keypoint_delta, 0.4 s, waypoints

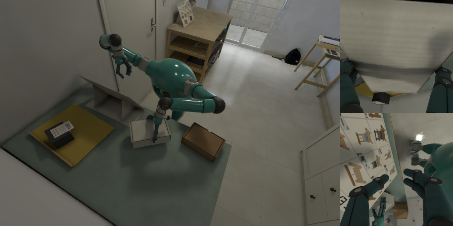R -264 691 938, 14 98 -11, 59 1 81, 31, tips 0 -25 145, 12 24 147, -12 23 146. L -58 839 586, -33 94 -9, 25 0 -97, 126, tips 0 86 138, 12 -88 138, -12 -86 139. Base. Camera 1794, 5 75 66, 100 -7 0

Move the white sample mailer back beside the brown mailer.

R500500500497500496503500504t500500500i500500500m500500500 L556502526443500528555499536t500493504i500506504m500506503 B500500500
